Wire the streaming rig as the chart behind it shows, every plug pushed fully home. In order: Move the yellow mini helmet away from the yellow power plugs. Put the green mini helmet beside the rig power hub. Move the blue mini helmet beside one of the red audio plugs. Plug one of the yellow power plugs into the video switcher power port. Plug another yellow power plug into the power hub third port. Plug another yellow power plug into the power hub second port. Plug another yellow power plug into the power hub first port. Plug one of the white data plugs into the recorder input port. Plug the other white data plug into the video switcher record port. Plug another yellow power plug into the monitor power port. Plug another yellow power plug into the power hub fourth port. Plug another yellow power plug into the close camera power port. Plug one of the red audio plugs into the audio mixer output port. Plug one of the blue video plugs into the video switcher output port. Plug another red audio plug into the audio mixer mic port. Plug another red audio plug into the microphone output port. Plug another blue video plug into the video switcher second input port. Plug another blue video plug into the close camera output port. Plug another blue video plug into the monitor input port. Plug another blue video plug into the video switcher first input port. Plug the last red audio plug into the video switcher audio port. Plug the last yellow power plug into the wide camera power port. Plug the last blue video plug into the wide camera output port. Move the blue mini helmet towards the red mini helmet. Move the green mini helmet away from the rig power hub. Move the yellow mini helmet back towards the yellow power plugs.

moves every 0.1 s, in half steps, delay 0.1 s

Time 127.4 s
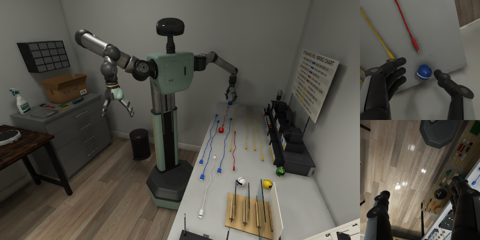C528 R414600462500600500599500513126t500425645i523574647m500574647r477574647e367509516 L635672691501600500435500576059t500539645i523463647m500462647r477463647e573558678

L500500497498500501500
hold
Lt500501500i500499500r500499500
Lt500506502i500490501m500495501r500490501
Lt500518503i500472500m500483502r500472500
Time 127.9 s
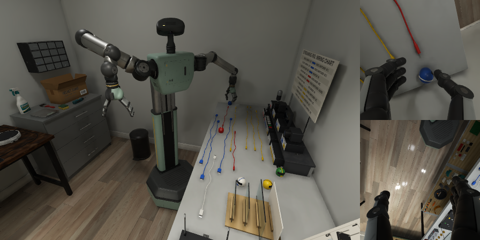C528 R414600462500600500599500513126t500425645i523574647m500574647r477574647e367509516 L635672690500600500435500576059t500539645i523463647m500462647r477463647e573558678

Lt500527502i500447490m500471501r500448490
Lt500529499i500453487m500470499r500453487
Li500467486m500479497r500466486
Lt500514497i500482488r500480488
Li500489492r500489492
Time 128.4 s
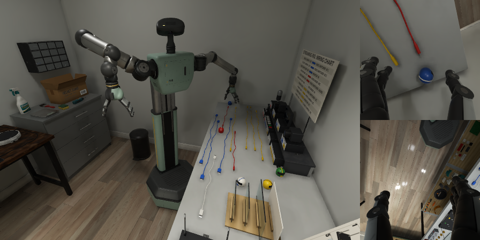C528 R414600462500600500599500513126t500425645i523574647m500574647r477574647e367509516 L635672690500600500435500576121t500568647i523409637m500430648r477408637e573558678

hold
L498496497t500500499m500502500
L499480481t500495500i500499499m500506500
L501464460t500492500m500509500
L506462437501496502500t500490500m500510500
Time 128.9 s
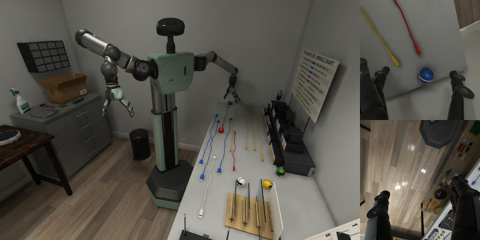C528 R414600462500600500599500513126t500425645i523574647m500574647r477574647e367509516 L635670688500600500435500576126t500573645i523398629m500429647r477398630e572557678

L508468418501494502500t500490500m500510500e498494501
L502476403501494502500t500491500m500510500e500500500
L490484401502492503500t500493500m500511500e504502499
Re500500500 L480492401502490503500t500494499m500511500e508506497
L475498400501490502500t500494499m500512499e508508497
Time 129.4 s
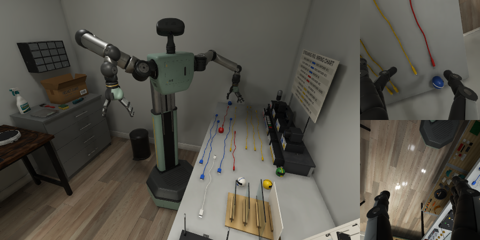C528 R414600462500600500599500513126t500425645i523574647m500574647r477574647e367509516 L635662666499600502431498572098t500560646i523398629m500445647r477398629e572555678

L475500400501492502500t500493499m500512495e516512491
L482500397501492502500t500492500m500512491e529514486
L488500398501492502500t500492500m500511487e544500476
L491498398501492502500t500491498m500510488e554488469
L490500397501492502500t500491494m500510492
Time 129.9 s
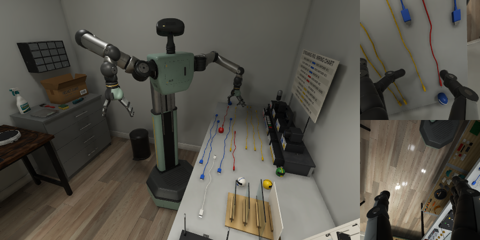C528 R414600462500600500599500513126t500425645i523574647m500574647r477574647e367509516 L629662638498600503425496566069t500551645i523398629m500464638r477398629e578557675

L490500397500492503500t500490491m500510497
L490500397500492503500t500490488m500506499
L491500398500490503500t500490488m500505500
L491498398498490501500t500490492m500505500
L491498398498492501500t500492496
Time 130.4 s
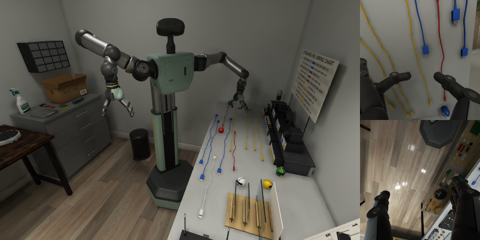C528 R414600462500600500599500513126t500425645i523574647m500574647r477574647e367509516 L626663609495600503420494559041t500535633i523398629m500476631r477398629e595558663

L488500398498492501500t500493499
L488500398498492501500t500494500
L488498398500492503500t500493501
L489498399500492503500t500496499i500501501m500506498r500501500
L489500399501492502500t500501500i500499500m500501500r500500499
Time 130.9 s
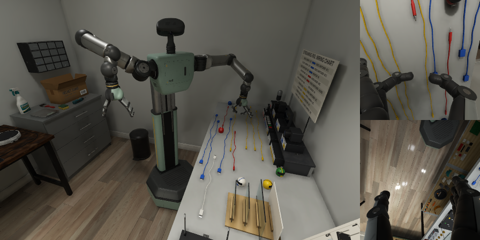C528 R414600461500600500599500513126t500425645i523574647m500574647r477574647e367509516 L623663581493600502415493552027t500525629i523398629m500480631r477398629e610561644

L489500399501490502500t500498500m500499500r500499499e543504405
L489498399501490502500
L491496405503492500500
L490498418503494500500
L491498433503496500500
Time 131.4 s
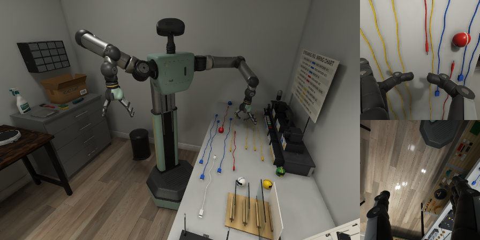C528 R414600461500600500599500513126t500425645i523574647m500574647r477574647e367509517 L620663553490599504411490545024t500522629i523398630m500480630r477397629e620562618

L494498465
L497498490500498500500
hold
hold
hold
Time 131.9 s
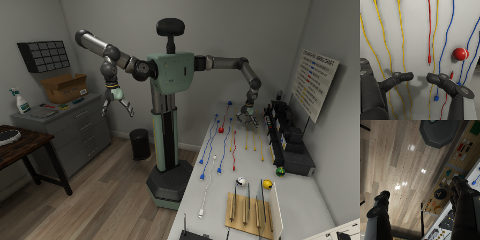C528 R414600461500600500599500513126t500425645i523574647m500574647r477574647e367509517 L619662544490599505410489542024t500522629i523399630m500480630r477397629e622563608

hold
B501497500
B503487499
B505473497
B508459496
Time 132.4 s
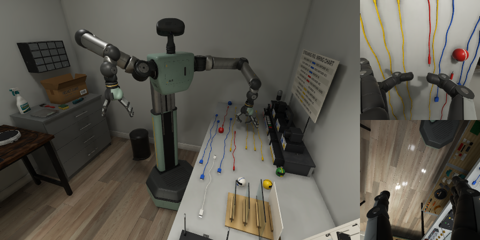C528 R414599461500600500599500513126t500425645i523574647m500574647r477574647e365509515 L618663542490599504410489542024t500522629i523399630m500480630r477397629e621563606

B510449495
B511444495
B511442494
B511444494
B510451495
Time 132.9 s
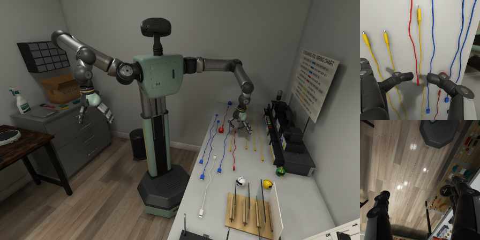C528 R389600441500600500599500511126t500425645i523574647m500574647r477574647e344509498 L596662519490599505411489544024t500522629i523399630m500480630r477397629e601563584

B508460497
B506471497
L504502505498500501500 B503486498
hold
L506502508
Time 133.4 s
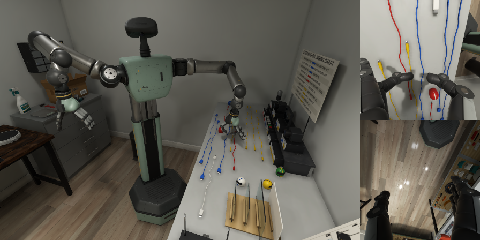C528 R373601428501600501600499510126t500425645i523574647m500574647r477574647e328509486 L580662504490599505412489545024t500522629i523399630m500480630r477397629e586563569

hold
hold
hold
hold
hold
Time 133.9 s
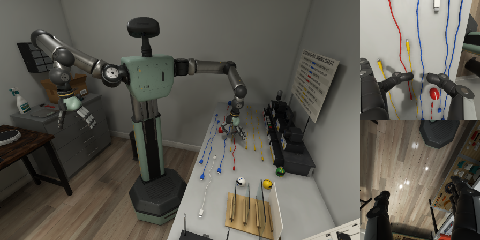C528 R374600430500600500599500510126t500425645i523574647m500574647r477574647e329509486 L582663505490599505412489545024t500522629i523399630m500480630r477397629e587563570

hold
hold
L503500500
L518500480500498500500
L536500462501494502500
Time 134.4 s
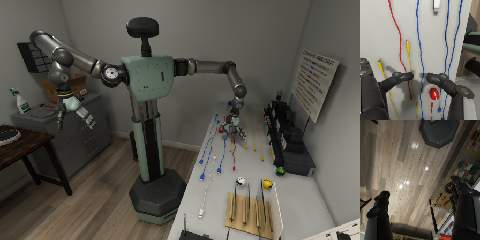C528 R374600430500600500599500510126t500425645i523574647m500574647r477574647e329509486 L582663505490599505412489545024t500522629i523399630m500480630r477397629e587563569

L561500458501490502500
L583502465501488502500
L594506467501488502500
L593508465500488500500
L578512461500492500500
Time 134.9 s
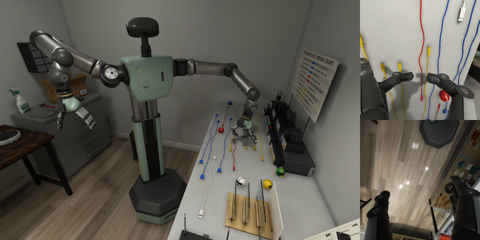C528 R374600429500600500599500510126t500425645i523574647m500574647r477574647e329509486 L600664494487599505408486537024t500522629i523399630m500480630r477397629e586564555

L557518456500496500500
L528526460499498498500
L506526471
L499516488
L499504498
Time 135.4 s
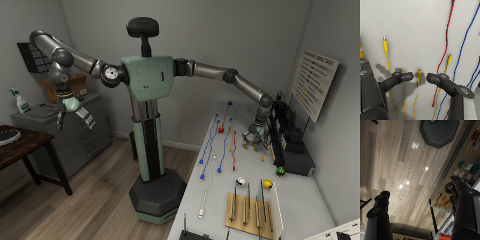C528 R374600429500600500599500510126t500425645i523574647m500574647r477574647e328509487 L613670483486599505407485533024t500522629i523399630m500480630r477397629e582570535

hold
hold
L500522500
L499546498e486524473
L498556497e481528467
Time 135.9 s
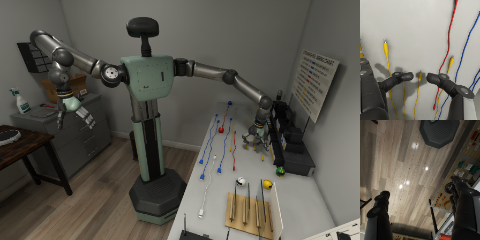C528 R374600430500600500599500510126t500425645i523574647m500574647r477574647e328509487 L613673483487599504407486533024t500522629i523399630m500480630r477397629e581571533

L498552497e479534468
L497546500
L497532502
L485516506
L469504512
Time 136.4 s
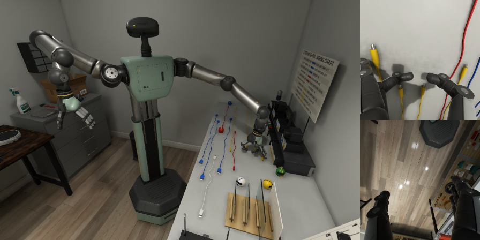C528 R374600429500600500599500510126t500425645i523574647m500574647r477574647e328509487 L612686482486599505407485533024t500522629i523399630m500480630r477397629e576579526

L466498515
L471496514i500498498
L481484508500500500500
L492470503
L504456499
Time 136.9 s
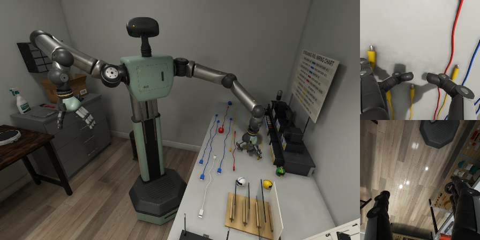C528 R374600430500600500599500510126t500425645i523574647m500574647r477574647e328509487 L605686484487599504407486533024t500522629i523399630m500480630r477397629e581577537

L510450497
L509466499
hold
L498498501
hold
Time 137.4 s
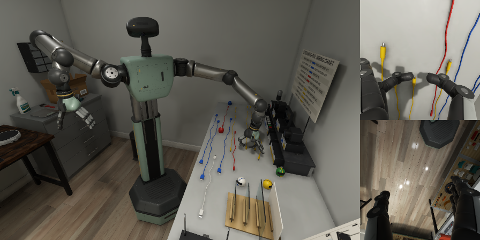C528 R374600430500600500599500510126t500425645i523574647m500574647r477574647e328509487 L607677484487599504407486533024t500522629i523399630m500480630r477397629e582572538

hold
hold
L491476504500504500500
L481456508500512500500
L473458510499534498500
L470472509498554497500e508466514
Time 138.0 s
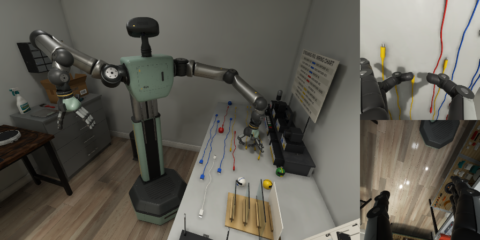C528 R374600429500600500599500510126t500425645i523574647m500574647r477574647e328509487 L605672484487599505408486537024t500522629i523399630m500480630r477397629e583570541

L471484508499562498500e503462500
L477488506499564498500e502472499
L480490507497564500500e504480502
L479490508497566500500
L479488508497566500500
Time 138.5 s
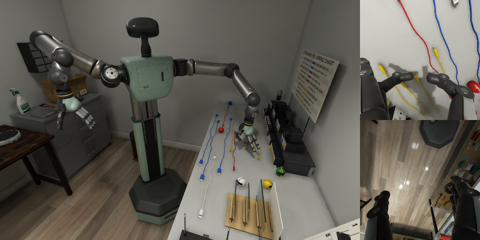C528 R374600429500600500599500510126t500425645i523574647m500574647r477574647e329509487 L598668486494599508443490581024t500522629i523399630m500480630r477397629e585562544

L480488507497564500500
L482488506496564501500
L482486506496564501500
L485484503496564501500
L488484501497558500500
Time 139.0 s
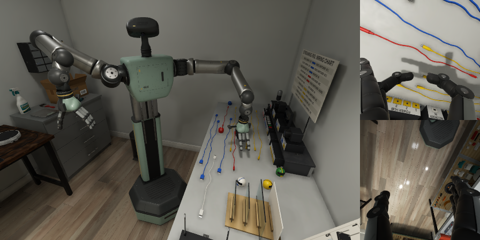C528 R374600429500600500599500510126t500425645i523574647m500574647r477574647e329509487 L593664488500600507501493600024t500522629i523399630m500480630r477397629e586558548

L493488500498536501500
hold
hold
L498500501500500500500
hold
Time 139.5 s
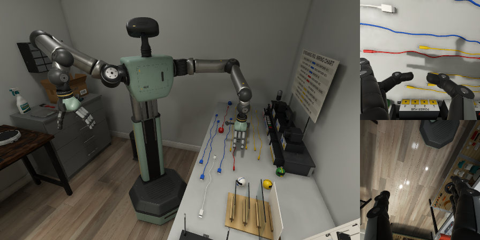C528 R374600429500600500599500510126t500425645i523574647m500574647r477574647e329509487 L592662487501600505529495596024t500522629i523399630m500480630r477397629e586556550

B501509500
L500498503 B503524500
B504539500
B505548500
B506553500
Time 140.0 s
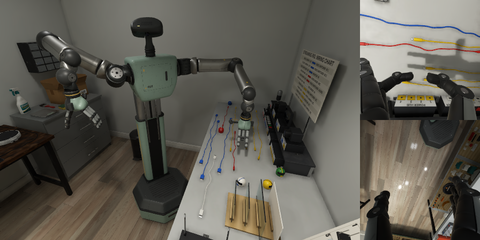C528 R384600434501600500599499510126t500425645i523574647m500574647r477574647e337509490 L602662492502600505529494595024t500522629i523399630m500480630r477397629e594556554

B505550500
B504541500
B503527500
hold
hold
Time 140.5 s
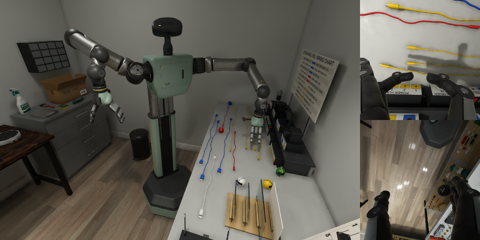C528 R406599444500600500599500510126t500425645i523574647m500574647r477574647e359509501 L624663502501600505529495596024t500522629i523399630m500480630r477397629e616556564

hold
hold
hold
hold
hold
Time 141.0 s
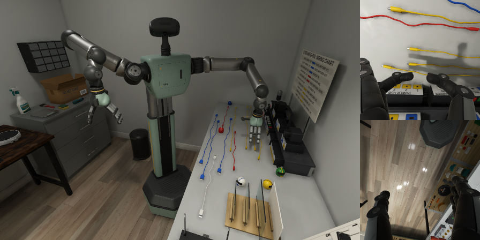C528 R404600443500600500600500510126t500425645i523574647m500574647r477574647e359509500 L622662501501600505529495596024t500522629i523399630m500480630r477397629e616556564

hold
hold
L504502495498528501500
L509508489497554502500
L511510485497562502500
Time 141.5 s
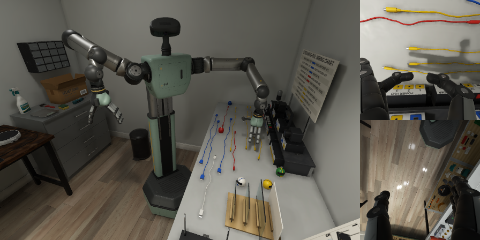C528 R404600443500600500599500510126t500425645i523574647m500574647r477574647e359509501 L623663500501600504542496590024t500522629i523399630m500480630r477397629e616556563

L509510481497564502500
L505510476497564502500e496492474
L502508476497564502500
L500508473497564502500
L499510474498564504500e497514475
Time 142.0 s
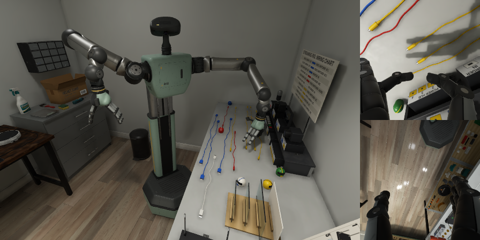C528 R404600443500600500599500510126t500425645i523574647m500574647r477574647e359509500 L625666494501600501587499550024t500522629i523399630m500480630r477397629e615555558

L498510470498564504500
L498510470498564504500
L498510467500564503500
L497512465501564504500e484516450
L496512461501564504500e478522449
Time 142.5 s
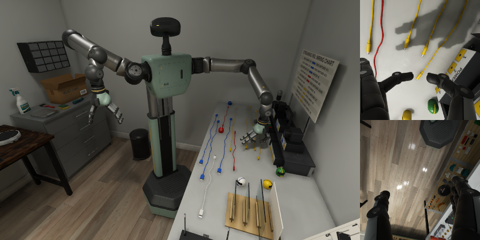C528 R405600443500600500599500510126t500425645i523574647m500574647r477574647e359509501 L624670485497600501599503490024t500522629i523399630m500480630r477397629e613557549

L498516460500560503500e479526446
L502528454500548503500e468532435
L504540458501532502500
L505542472500516500500
L505538489499504498500
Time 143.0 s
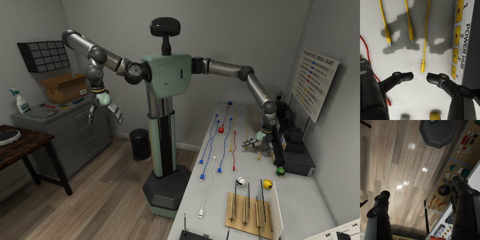C528 R404600443500600500599500510126t500425645i523574647m500574647r477574647e359509501 L624678473495600503586506449024t500522629i523399630m500480630r477397629e605565533

L504522502
hold
hold
hold
L498518501500498500500
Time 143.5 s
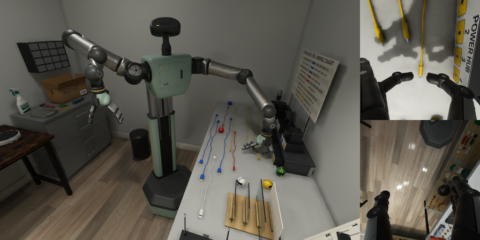C528 R404600444500600500599500510126t500425645i523574647m500574647r477574647e359509501 L625682473496600503585505448024t500522629i523399630m500480630r477397629e603569530

L498536504500496500500
L496538505
L498528504
L500514503
hold
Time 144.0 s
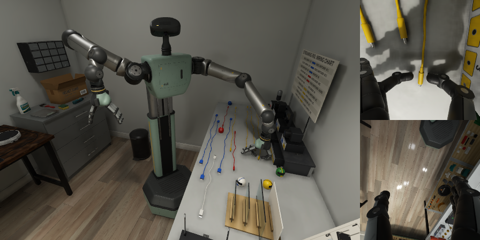C528 R404600443500600500599500510126t500425645i523574647m500574647r477574647e359509501 L624690473495600503586505450024t500522629i523399630m500480630r477397629e600575528

L500498503
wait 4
L499500506
hold
hold
hold
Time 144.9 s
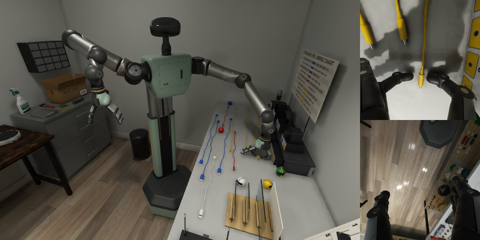C528 R404600443500600500599500510126t500425645i523574647m500574647r477574647e359509501 L624690473495600503586505450024t500522629i523399630m500480630r477397629e601575528

L500502503
L500506503
hold
L500502503
hold
Lt500501501
Lt500499501i500499499m500501500
Lt500496501m500505500
hold
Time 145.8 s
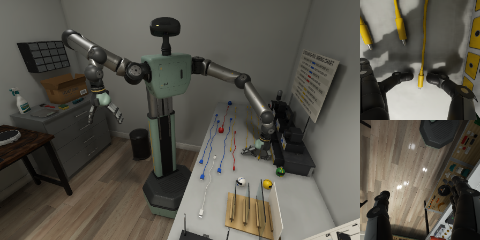C528 R404600443500600500599500510126t500425645i523574647m500574647r477574647e359509501 L625691473496600503586505450023t500521628i523399631m500480630r477397629e600576528

Li500498498m500505500
Lt500497500m500505500
Lm500505500
Lt500497500m500505500
Lt500497500m500505500
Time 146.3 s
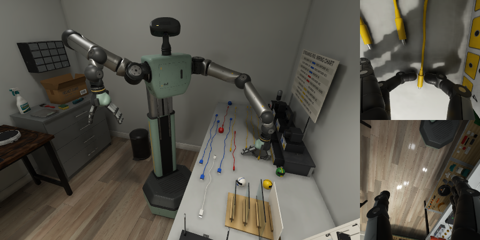C528 R404600443500600500599500510126t500425645i523574647m500574647r477574647e359509501 L625691473496600503586505450011t500516628i523400631m500487630r477397629e600576528

Lt500497501m500505500
Lt500498499i500498498m500506497r500501501
Lt500489493i500501500m500518486r500505504
Lt500482487i500503503m500528475r500506505
Lt500480485i500506504m500529473r500506505
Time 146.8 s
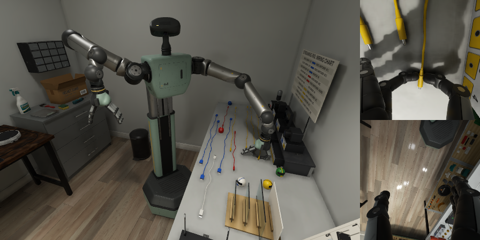C528 R404600443500600500599500510126t500425645i523574647m500574647r477574647e359509501 L625691473496600503586505450005t500514628i523401632m500492630r477398630e600576528

L500492503t500479486i500505504m500530474r500506505
L498482501i500506504r500506505
L498472501i500507504r500507505
L500468503t500481486m500531472r500507505
L500464503i500506504
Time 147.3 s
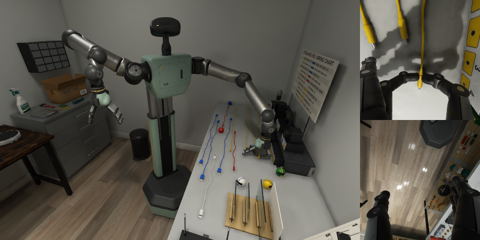C528 R404600443500600500599500510126t500425645i523574647m500574647r477574647e359509501 L624688473496600503586505450003t500512627i523410639m500492630r477407637e601574529

L498462501i500507504r500504503
L500476503
L498490501i500503502r500501500
Li500503501r500499499
hold
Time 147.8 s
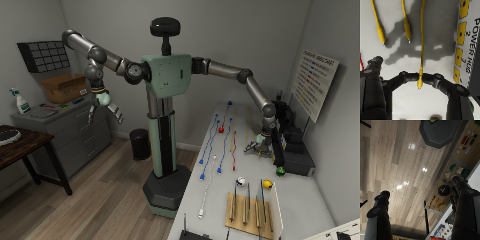C528 R404600443500600500599500510126t500425645i523574647m500574647r477574647e359509501 L624681473496600503586505450003t500512627i523418644m500492630r477413641e604569531

Li500501500
L501494504i500502501
L499474513500498500500
L502450523500494500500
L505438541500486503500
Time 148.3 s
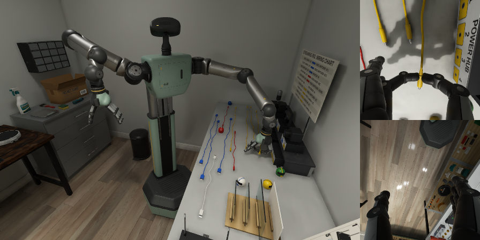C528 R404600443500600500599500510126t500425645i523574647m500574647r477574647e359509501 L624679474496600503587505450003t500512627i523421645m500492630r477416643e605567532

L509438557502474506500
L515452573503466508500
L517470582504462509500
L518486583503460510500
L520494582501460509500
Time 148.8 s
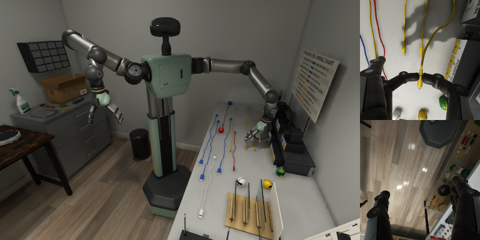C528 R404600443500600500599500510126t500425645i523574647m500574647r477574647e359509501 L628665490490599503596510474003t500512627i523422645m500492630r477416643e614559551

L520498582501460509500
L518498580500458510500e511498573
L518498576498456511500e508498573
L518500573498456511500e503506572
L517500572498456511500
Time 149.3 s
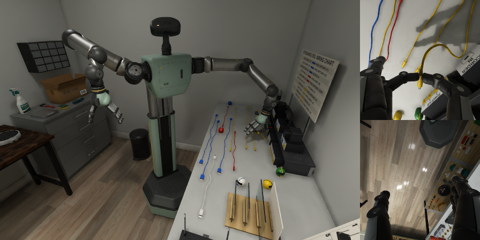C528 R405600443500600500599500510126t500425645i523574647m500574647r477574647e359509500 L633665511481598497597519513003t500512627i523422645m500492630r477416643e617559573

L516498570497456510500
L515500568496456508500
L515500566496456508500
L515500566496456508500
L517500564493456507500
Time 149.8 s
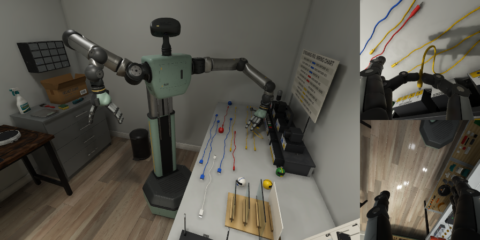C528 R405600444500600500599500510126t500425645i523574647m500574647r477574647e359509501 L638665530476596485581529551003t500512627i523422645m500492630r477416643e615561595

L518504563492456506500
L520508562492454506500
L529514558492456506500
L536526553494458505500
L540546535494462502500
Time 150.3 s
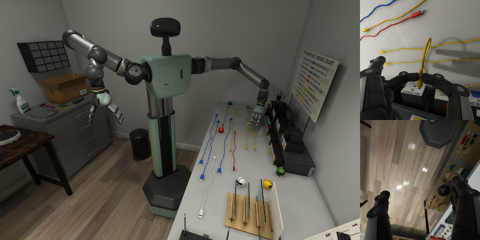C528 R405600444500600500599500510126t500425645i523574647m500574647r477574647e359509500 L645667546479593468551538578003t500512627i523422645m500492630r477416643e609563613

L542564517494468502500
L535568504496482501500
L528560495
L521544492
L515530494500500497500
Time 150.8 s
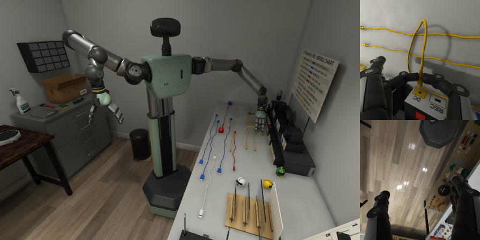C528 R405600443500600500599500510126t500425645i523574647m500574647r477574647e359509500 L655683550485590460530543585003t500512627i523422645m500492630r477416643e612567606

L506514498
L500502500
hold
hold
hold
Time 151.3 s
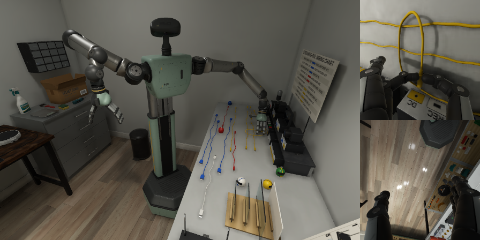C528 R405600444500600500599500510126t500425645i523574647m500574647r477574647e359509500 L657688549486591460531542585003t500512627i523422645m500492630r477416643e613570602

hold
L497498500
L496498498
hold
hold
